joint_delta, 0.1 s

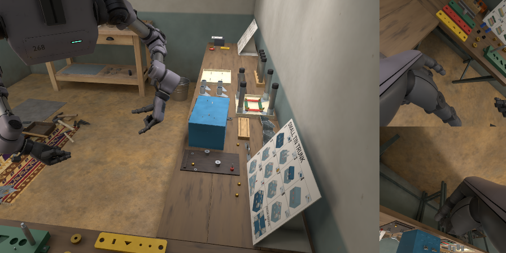R joints -56 2 122 59 -65 99, 94 -84 928, 43 90 -4, -26 8 -96, 0, tips 8 45 121, 20 46 124, 5 44 68, -12 41 60, -27 38 55. L joints -43 48 138 68 -59 48, 196 202 1034, -46 -74 -48, -80 10 59, 60, tips 15 7 124, 25 -93 127, 5 -44 74, -11 -40 66, -27 -37 60. Torso joints 636. Base. Camera 1065 -195 1623, -66 51 -55, 61 79 0

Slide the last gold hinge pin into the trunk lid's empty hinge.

R500502500501501501500t501500500i500502501m500500500r500500500l500500500 L490357492306426395488t500490500i499506497m500500500r500500500l500500500
